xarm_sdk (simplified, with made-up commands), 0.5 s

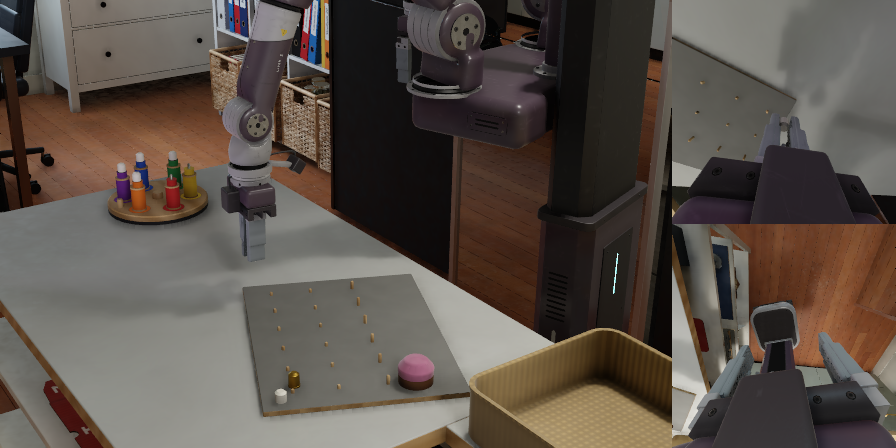R 327 -123 217, 0 0 -100, 0 -100 0, 94. L 192 547 82, 0 1 -100, 90 -44 0, 15. Base. Camera -882 1661 789, 58 -71 -39, -78 -62 -1
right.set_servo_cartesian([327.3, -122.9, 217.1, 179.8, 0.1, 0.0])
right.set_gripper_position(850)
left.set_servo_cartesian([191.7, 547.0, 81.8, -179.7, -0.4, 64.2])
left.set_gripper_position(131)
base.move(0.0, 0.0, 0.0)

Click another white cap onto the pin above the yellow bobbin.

right.set_servo_cartesian([327.6, -123.0, 217.0, 179.9, 0.1, 0.0])
left.set_servo_cartesian([301.4, 484.5, 92.3, -179.9, -0.3, 55.7])
left.set_gripper_position(0)
